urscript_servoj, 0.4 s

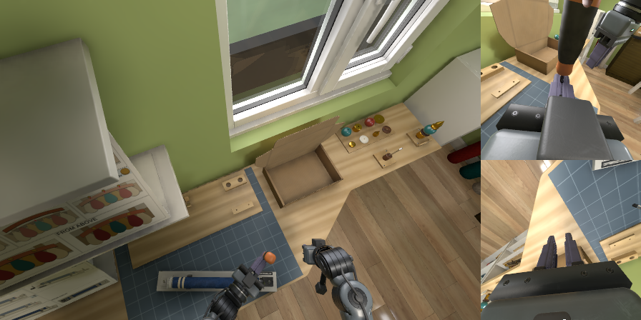R joints -46 5 1 126 -13 -71 16, 195 -248 163, 14 0 -99, 0 100 0, 20. L joints -29 16 -58 89 20 22 -7, 170 -85 175, 73 -66 -20, -67 -74 -1, 5. Torso joints 720. Base. Head 0 69. Camera 217 0 988, 36 0 -93, 0 -100 0
servoj([-0.8110, 0.0902, 0.0240, 2.1968, -0.2316, -1.2373, 0.2764]) # right
rq_move(202) # right
servoj([-0.5147, 0.2842, -1.0109, 1.5475, 0.3432, 0.3883, -0.1142]) # left
rq_move(241) # left
set_torso([0.720])
set_base([0.000, 0.000, 0.0000])
set_head([0.0010, 1.1998])

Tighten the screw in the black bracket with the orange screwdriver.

servoj([-0.8065, 0.0894, 0.0244, 2.1956, -0.2325, -1.2382, 0.2762]) # right
servoj([-0.5130, 0.2823, -1.0105, 1.5479, 0.3434, 0.3877, -0.1146]) # left
rq_move(255) # left
set_base([-0.082, -0.019, 0.0000])
set_head([-0.0011, 1.1994])
